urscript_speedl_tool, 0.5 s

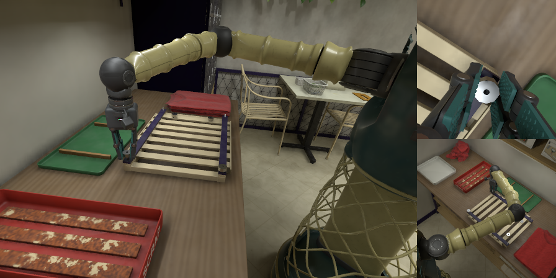R -221 383 576, 0 100 0, -98 0 -21, 23. Base. Camera 457, 4 49 87, 100 -8 0

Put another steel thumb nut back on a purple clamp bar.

speedl(in_tool([0.000, 0.000, 0.015, 0.00, 0.00, 0.03]), a=5)
rq_move(216)
set_base([0.000, 0.000, 0.000])
